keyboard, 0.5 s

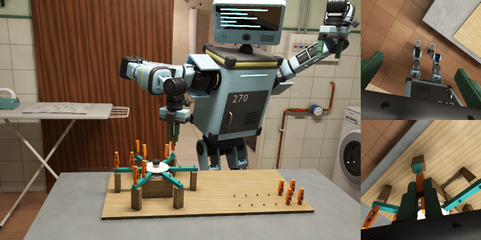R -11 408 1171, 0 100 0, 91 0 -41, 11. L 639 71 1355, 0 100 0, -88 0 -48, 110. Base. Camera 1445, 1 27 96, 100 -4 0

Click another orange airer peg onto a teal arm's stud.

R> a3 f1 w3 x11
